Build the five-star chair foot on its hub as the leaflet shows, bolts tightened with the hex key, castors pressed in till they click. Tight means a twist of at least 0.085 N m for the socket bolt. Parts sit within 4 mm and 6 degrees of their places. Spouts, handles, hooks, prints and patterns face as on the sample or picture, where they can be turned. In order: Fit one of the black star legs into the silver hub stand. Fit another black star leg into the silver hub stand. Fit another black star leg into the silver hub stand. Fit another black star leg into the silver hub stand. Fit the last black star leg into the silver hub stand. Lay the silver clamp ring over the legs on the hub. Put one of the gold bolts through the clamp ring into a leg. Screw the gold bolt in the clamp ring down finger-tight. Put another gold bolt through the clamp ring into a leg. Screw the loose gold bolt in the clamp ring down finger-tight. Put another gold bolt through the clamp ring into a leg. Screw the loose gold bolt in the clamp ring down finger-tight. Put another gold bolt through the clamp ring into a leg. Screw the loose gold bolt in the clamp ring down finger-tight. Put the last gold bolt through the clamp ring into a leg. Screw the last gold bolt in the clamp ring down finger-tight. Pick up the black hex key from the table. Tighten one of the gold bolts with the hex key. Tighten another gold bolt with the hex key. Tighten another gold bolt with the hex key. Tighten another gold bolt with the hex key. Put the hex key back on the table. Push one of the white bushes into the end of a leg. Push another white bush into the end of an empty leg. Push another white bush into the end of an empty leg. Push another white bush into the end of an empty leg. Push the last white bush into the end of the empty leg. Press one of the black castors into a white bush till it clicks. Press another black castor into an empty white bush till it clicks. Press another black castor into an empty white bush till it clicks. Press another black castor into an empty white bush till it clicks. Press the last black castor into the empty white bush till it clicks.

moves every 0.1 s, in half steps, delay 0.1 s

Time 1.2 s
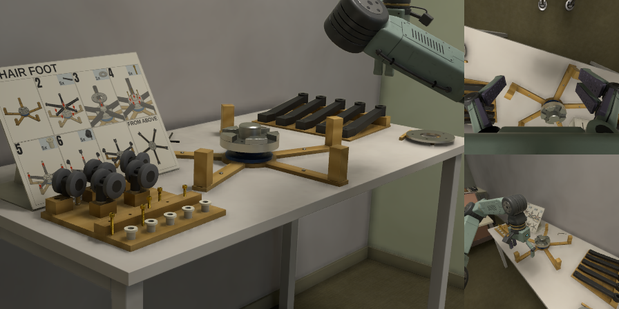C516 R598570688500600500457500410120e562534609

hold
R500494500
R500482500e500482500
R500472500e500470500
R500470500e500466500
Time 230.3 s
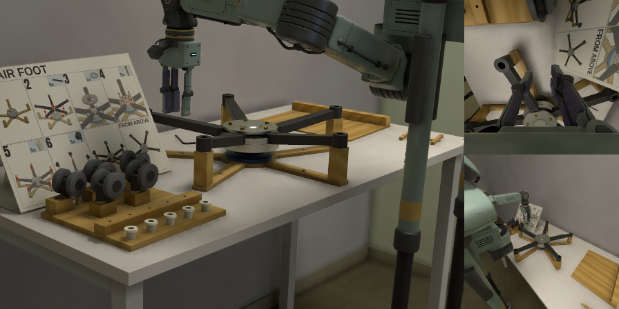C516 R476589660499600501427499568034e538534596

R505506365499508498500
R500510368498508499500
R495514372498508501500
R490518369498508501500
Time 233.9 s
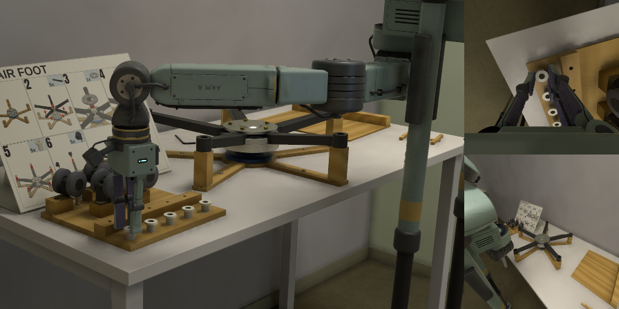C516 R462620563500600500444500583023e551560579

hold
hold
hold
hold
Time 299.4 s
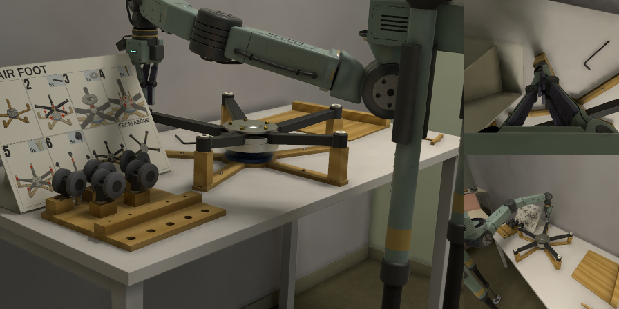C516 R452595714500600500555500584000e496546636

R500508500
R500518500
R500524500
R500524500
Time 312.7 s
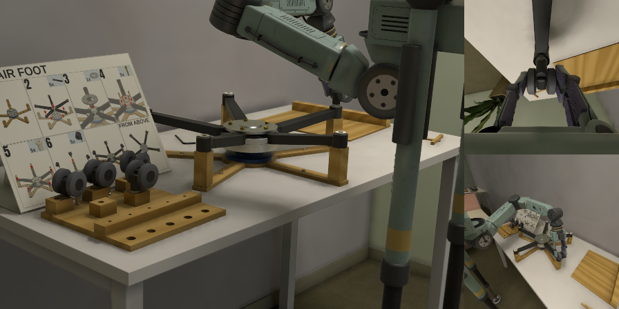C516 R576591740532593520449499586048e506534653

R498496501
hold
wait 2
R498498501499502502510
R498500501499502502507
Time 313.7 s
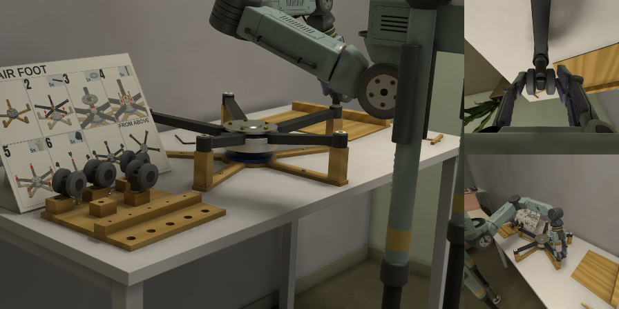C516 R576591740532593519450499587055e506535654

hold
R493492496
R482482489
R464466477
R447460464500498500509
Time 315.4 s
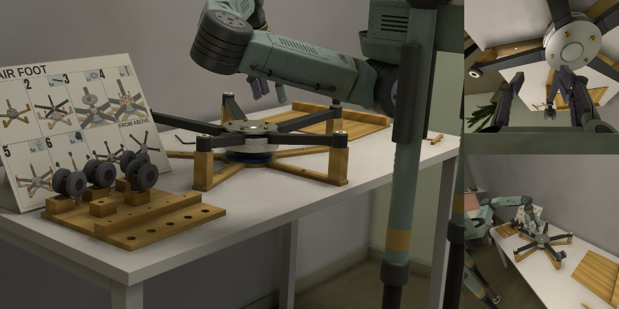C516 R524586686528593523438499578064e502546581

R414510402498492501500e539534413
R414510402498492501500
R414510402499492502500
R415508404497492503500
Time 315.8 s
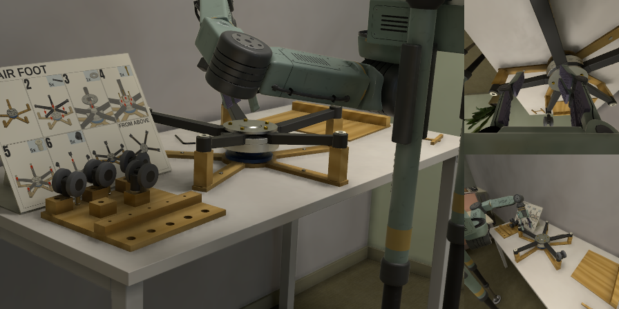C516 R507587666526593524433499575064e510553563

R414508402496492501500
R414508401498492501500e535522456
R414510402498492501500e528522467
R412510401498492501500e527510471
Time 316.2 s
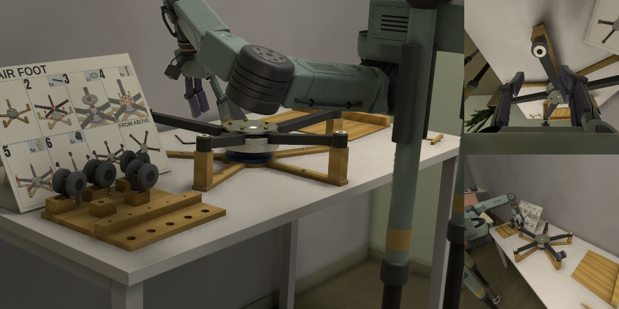C516 R490589646524594525429499571064e518557554

R415510404498492501500e532476474
R414508402498492501500
R415508404499492502500e517478489
R416510406499492502500e510472497
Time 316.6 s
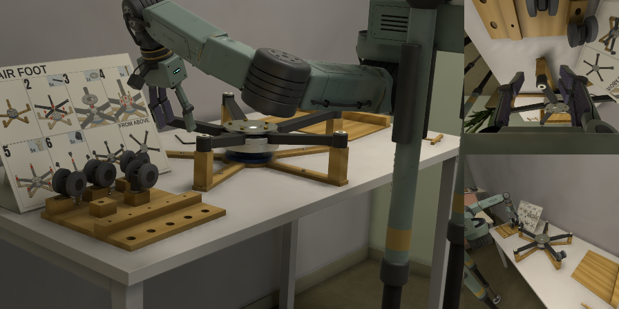C516 R475590628524594526426500567064e522555550

R431520423497494503500
R449528440497494503500
R472534469
R485532486
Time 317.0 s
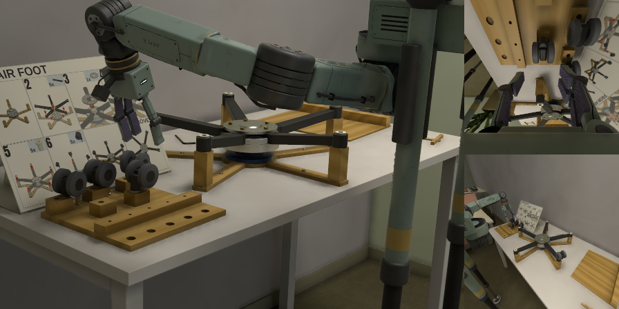C516 R460595611522594526423500563064e523553549

R496520499500500500500
hold
hold
hold
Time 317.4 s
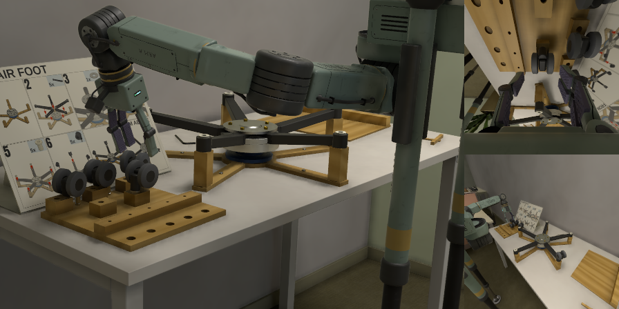C516 R459598610522594526422500563064e523555549

hold
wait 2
R500508500
R498518501
R498532501498500501500
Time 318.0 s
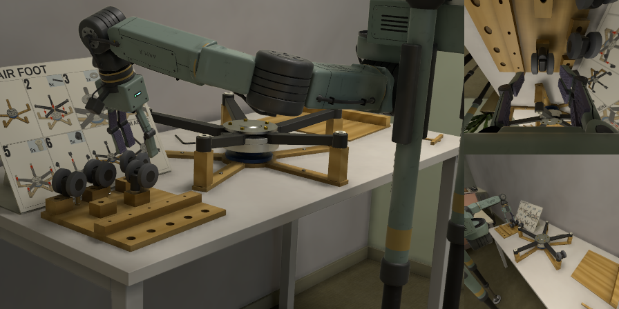C516 R459599611521594526422500563064e523555549

R499540502
R499544502
R498544501501500502500
R500536500
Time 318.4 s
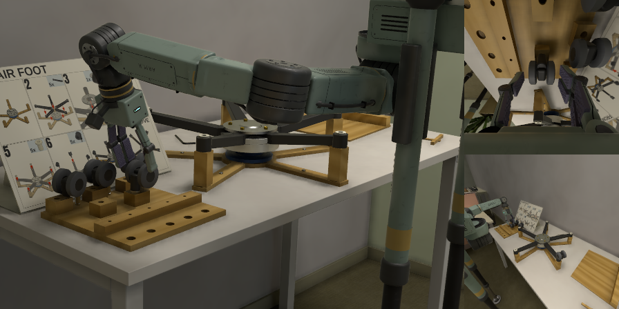C516 R459608611521594526423500563064e523559549

R500526500
hold
R500504500
R500500500
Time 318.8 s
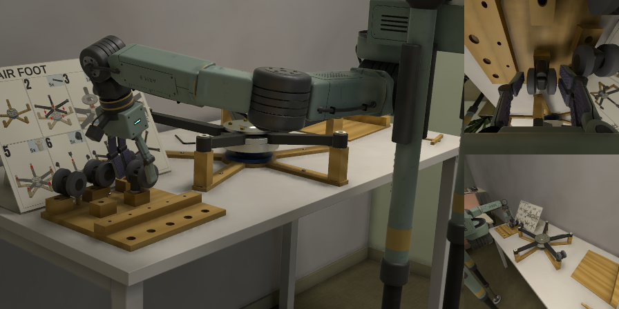C516 R459612611521594526422500563064e523561548

R500500500500500500460
R500500500500500500460
R500500500500500500460
R500500500500500500460
R500500500500500500460
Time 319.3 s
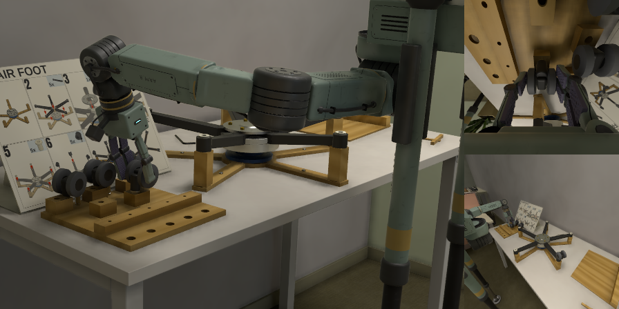C516 R459612611521594526422500563049e523561548

R500500500500500500490
R500500500500500500490
R500500500500500500490
hold
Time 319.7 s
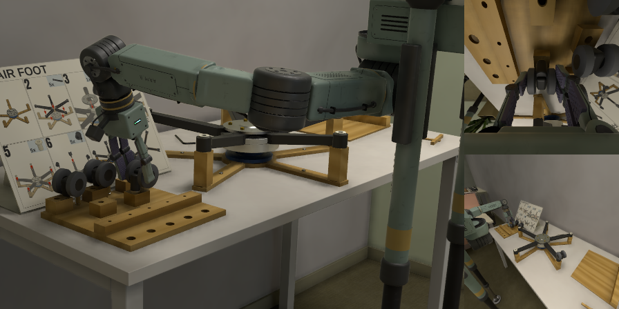C516 R459612611520594526422500563048e523561548

hold
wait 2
R500486500
R502470501
R507442504
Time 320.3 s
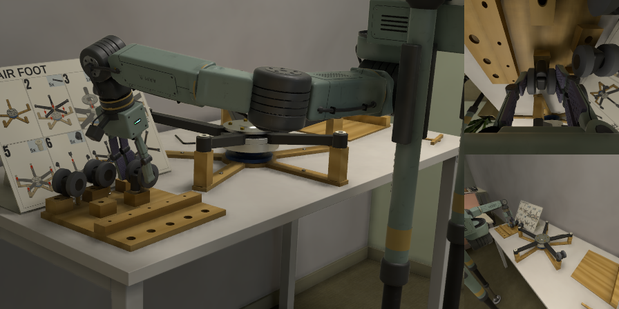C516 R459611611521594526422500563048e523561548

R522424510500504500500
R557426529499522498500
R590448542499542498500
R612468552501552498500e517470493
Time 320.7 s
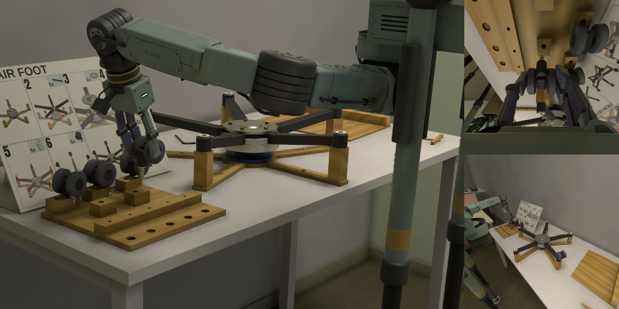C516 R464598613522595524426500567048e524554548

R619478554501552498500e517464495
R621482556501550498500
R621482556501550498500
R622482557501552496500
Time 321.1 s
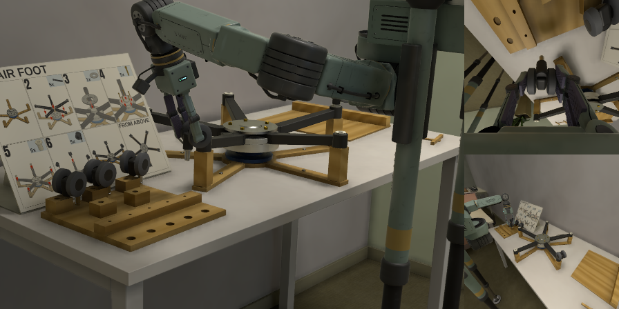C516 R487592624529595515455500589048e528547547

R622480557501554496500
R622480557501554498500
R621482556501550498500
R622482557501550496500
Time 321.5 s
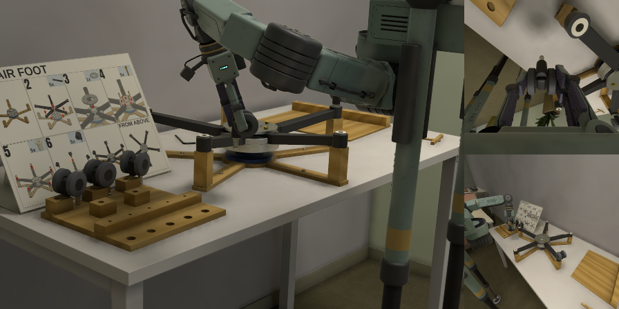C516 R512589636533594503490500600048e524544551

R620482558501552496500
R619482556501552496500
R621482556501552498500e434478601
R619482556501550498500e432480621
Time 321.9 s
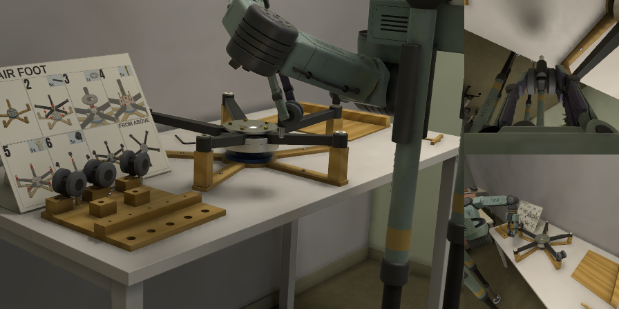C516 R537585647533594490527501596048e514539564

R617482557499548498500e439468639
R605484550499544496500
R590490542501538496500e466482629
R554504526501524496500e477502584
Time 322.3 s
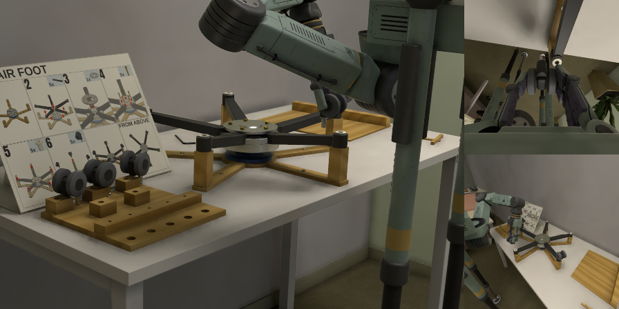C516 R562581659527594478560501580048e501531597

R527514513501512498500e486508544
R510514505
hold
hold
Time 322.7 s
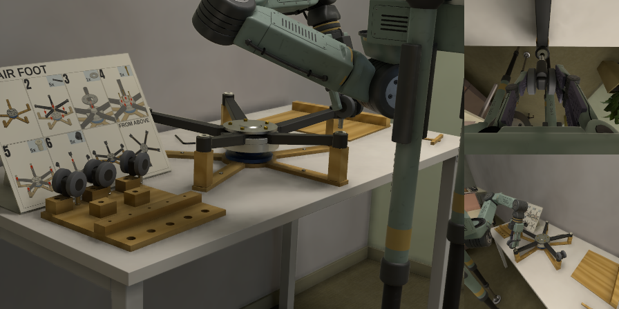C516 R568583662527593476567500574048e500532602

hold
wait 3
R498502501
R499504502
R501508502
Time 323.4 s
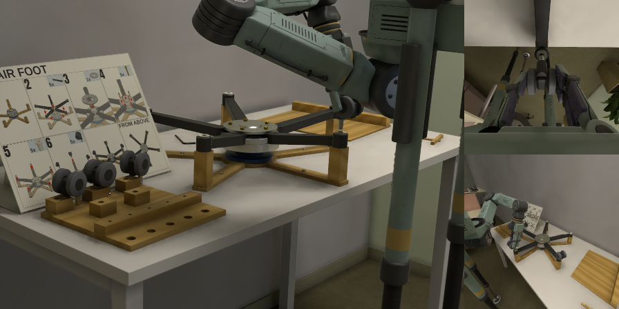C516 R568584662527593476567500575048e500532602

R500508500
R500512500
R500512500
R500510500
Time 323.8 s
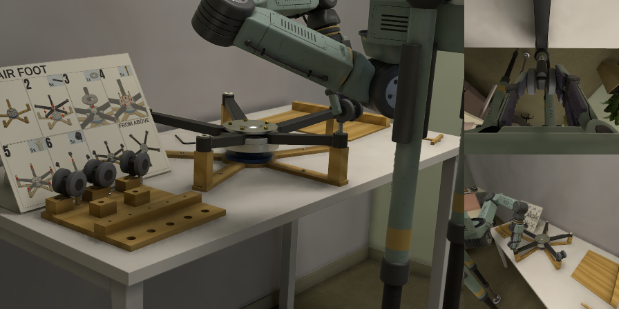C516 R568586662527593476567500575048e499533603

hold
hold
hold
R500506500
R500512500
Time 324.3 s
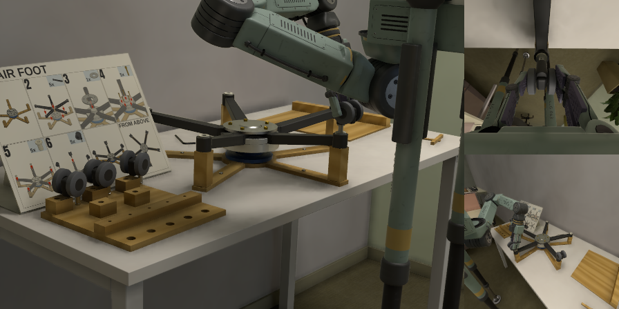C516 R568587662527593476567500575048e499533603

R500518500
R500520500
R502522499
R502522499
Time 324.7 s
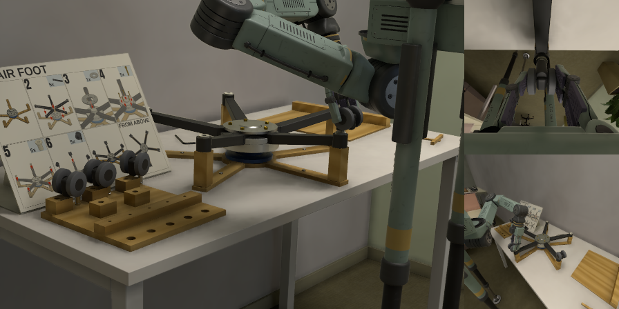C516 R568590662527593476567500575048e499534603

R501524498
R501530498
hold
hold
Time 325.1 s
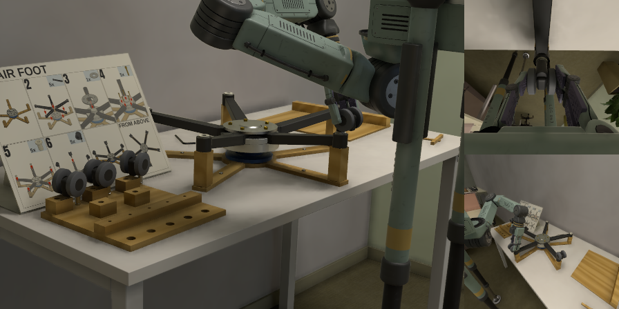C516 R568591662527593476567500575048e499534603

R503530497
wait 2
R502516499
R500506500
R500500500
R500496500
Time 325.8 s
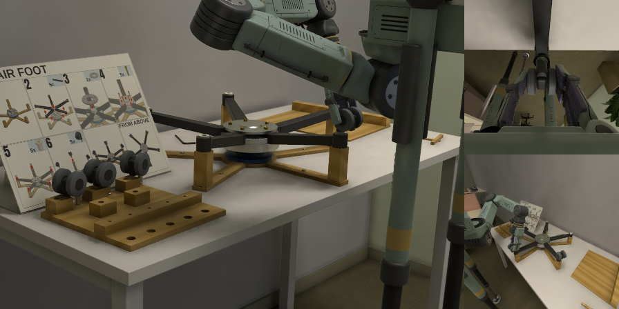C516 R568591662528593476567500575048e499535603

hold
hold
hold
R500498500501500502510
R500498500501500502507
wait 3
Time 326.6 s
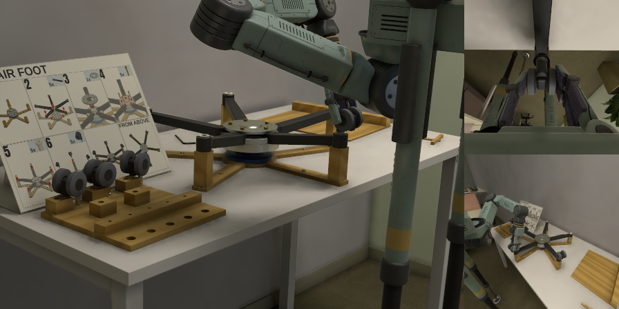C516 R568591662527593476567500575048e499534603

hold
hold
hold
R493492506
R485480513
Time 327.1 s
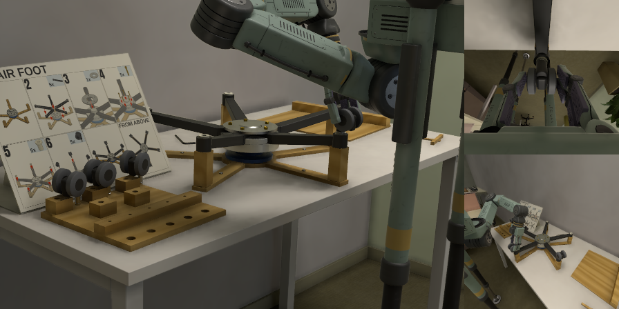C516 R568590662527593476567500575055e499534603

R468462524
R450450528500502500509
R421458507502516499500
R396476481502532501500
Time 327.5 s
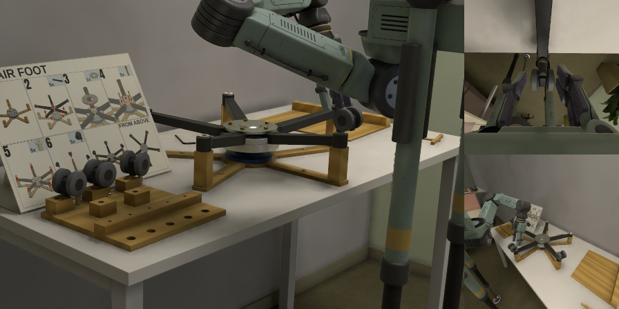C516 R561583666527593476567500574055e499533603

R380492461503542503500e501532441
R377498451501544504500e522496427
R376502448501544504500e535474421
R376504448501544504500e539470428
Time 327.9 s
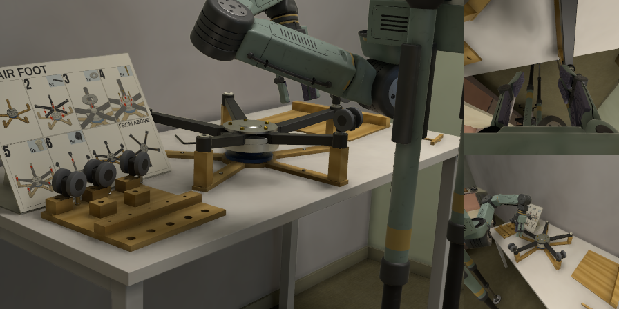C516 R536580659519594472585499552064e502536588

R374508448503546503500e539476434
R376510448503546503500e533486444
R379510451503544503500e531486451
R374512450503546503500e529492456
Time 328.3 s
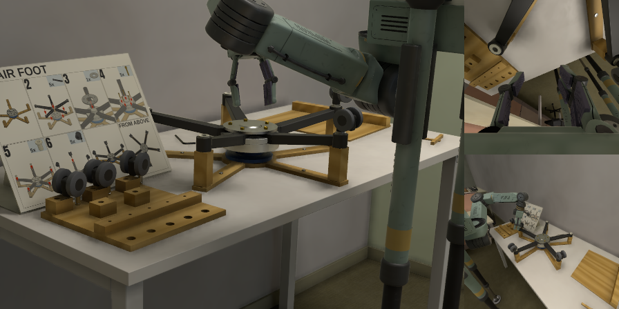C516 R510581648509595470597499524064e509533576

R374514450503546503500e528490462
R376514448503546503500e519506467
R374516448503546503500e508524470
R374520450502546501500e508518477
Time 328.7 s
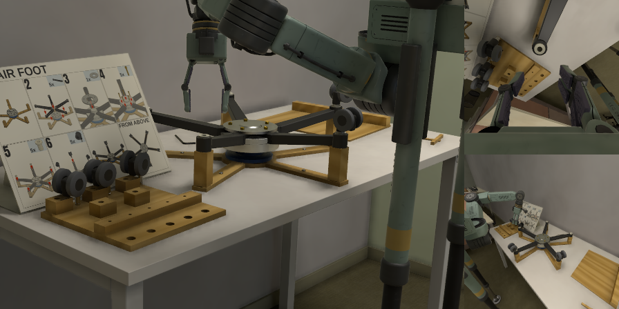C516 R489583639500596471600499497064e512532571

R377524451502544501500e509504483
R379524451503544503500e504512486
R379526451503544503500e497528489
R384530453502544501500e491536492
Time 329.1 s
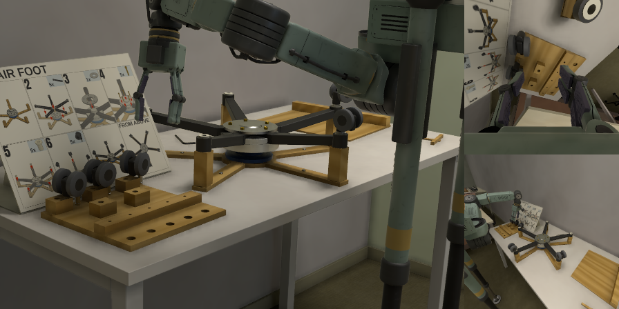C516 R463587629492596474594499467064e513536567

R403536462502538501500
R424542470502530501500
R456542484
R482534495
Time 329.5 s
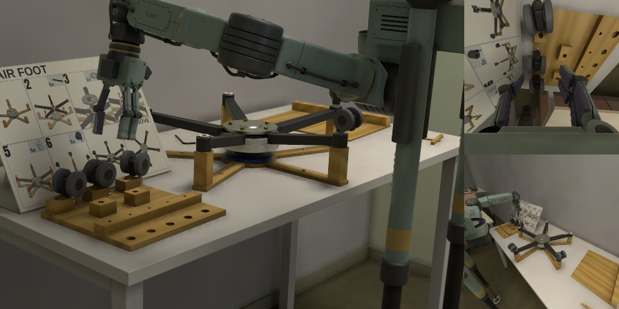C516 R444594621487597479583499444064e511543566

R496520501499502502500
R500508500
hold
hold
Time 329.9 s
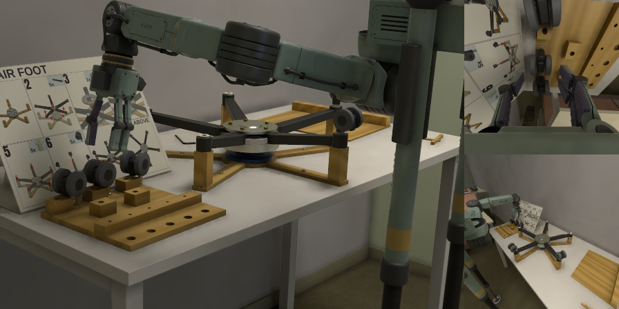C516 R441599620485597479581500441064e510545566

hold
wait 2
R500510500
R498520501502502499500
R498534501
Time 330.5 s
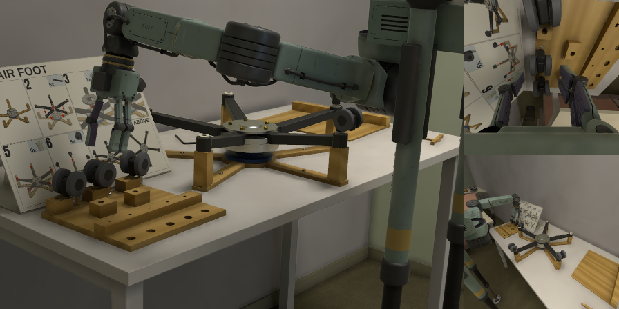C516 R441601620485597479581500441064e510546566

R496540501
R499544502
R501544502
R500536500
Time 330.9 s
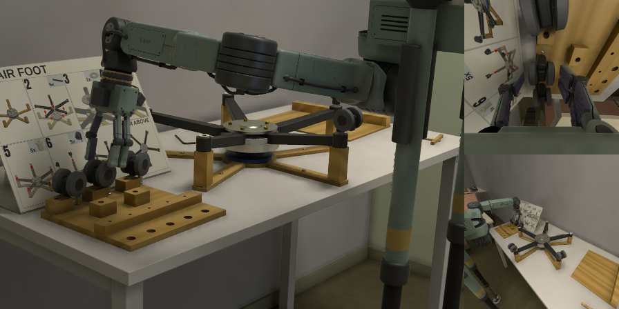C516 R441608621485597480581500441064e510549565

R500526500
R500514500
hold
hold
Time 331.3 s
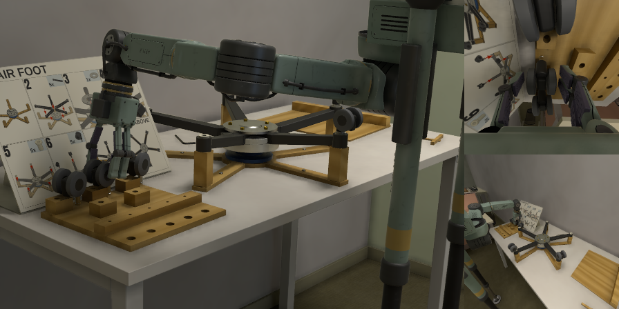C516 R441613621485597480581500441064e509552565

R500498500500500500460
R500500500500500500460
R500500500500500500460
R500500500500500500460
R500500500500500500460
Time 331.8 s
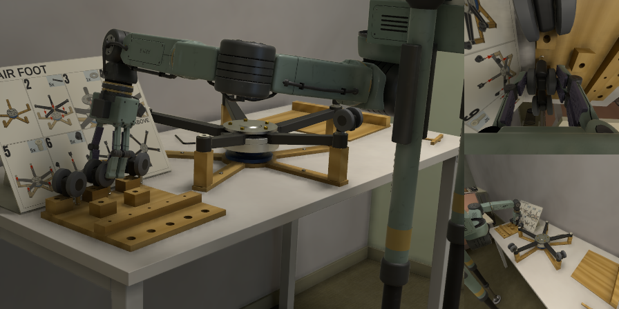C516 R441613621485597480581500441049e509552565

R500500500500500500490
R500500500501500502490
R500500500501500502490
hold
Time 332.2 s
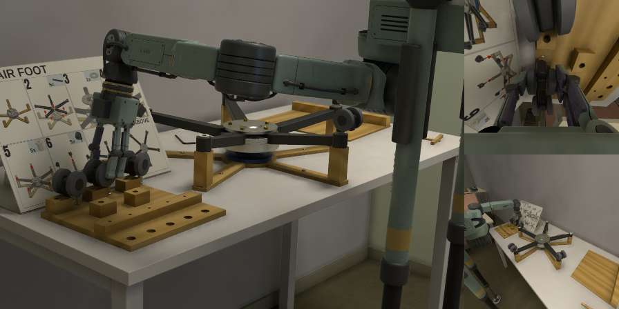C516 R441613621484597480581501441048e510552565

hold
hold
hold
R500488500
R500472500
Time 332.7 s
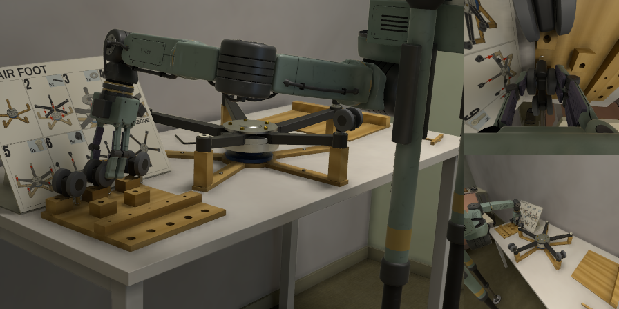C516 R441612621484597480581501441048e510552565

R502444501
R510424505
R534414517498496501500
R561416530496490501500
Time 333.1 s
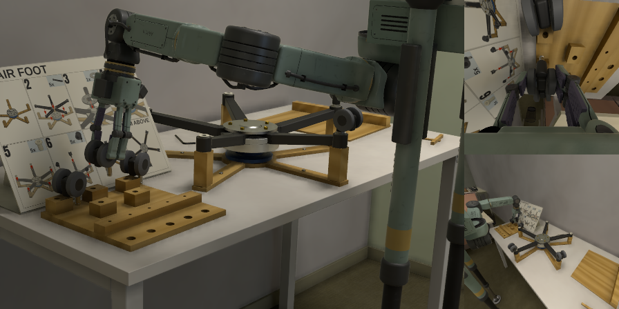C516 R444599622484597480581501442048e511544565

R584426542494488502500
R596440548492488502500
R605452552492486502500
R611458557494486502500
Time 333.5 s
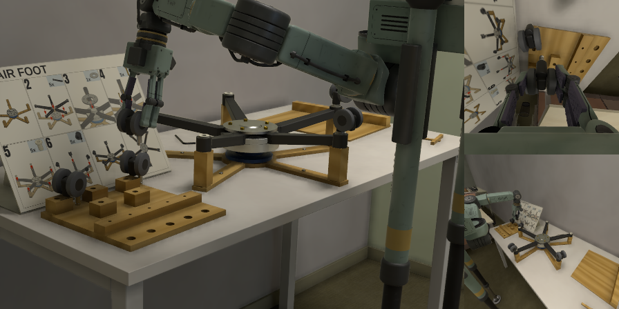C516 R459587630484595475585501448048e513536566

R611470557494486502500
R608480555494486500500e491474534
R595492547494488500500e483492532
R579500539496490501500e483496532
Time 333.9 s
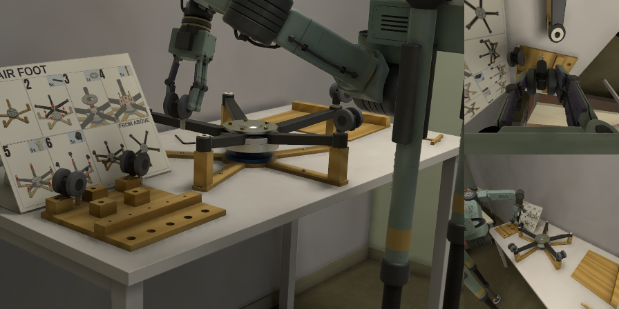C516 R484581642484594469590501457048e513528573

R549512525498494501500
R525518513
R507516504499498498500
hold
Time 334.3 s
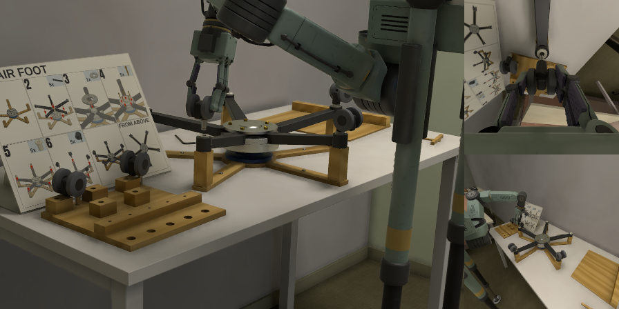C516 R490583645485593467591500459048e512528576

hold
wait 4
R500502500
R500506500
R500508500
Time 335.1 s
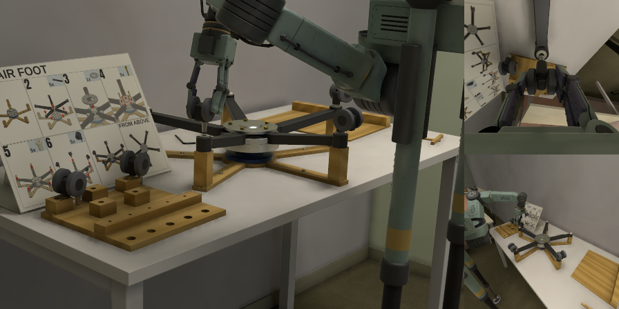C516 R490584645486593467591500460048e511528576

R501508502
R501510502
R500514500
hold
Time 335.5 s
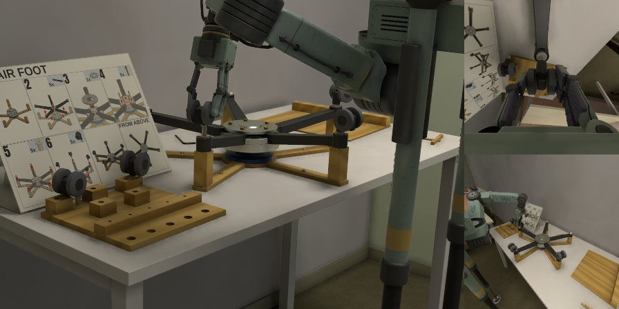C516 R490586645485593467591500460048e511529576

hold
hold
R500506500
R498514501
R500520500
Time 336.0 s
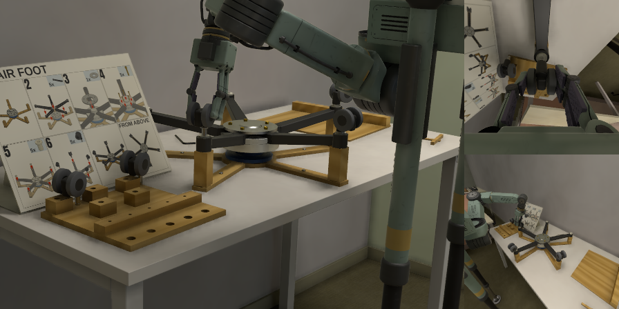C516 R490587645485593467591500460048e510530576

R500520500
R500520500
R500522500
R499526498500502500500
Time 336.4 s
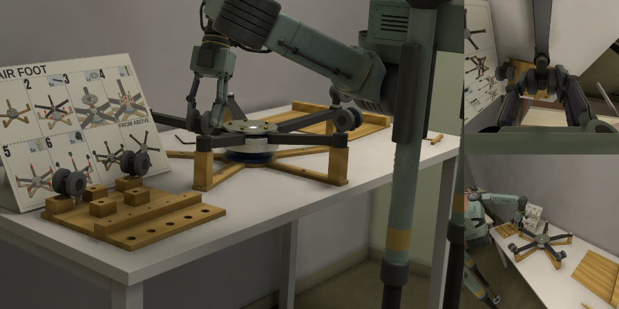C516 R490591645485593467592500460048e509531576

R498530499
R497532497
hold
hold
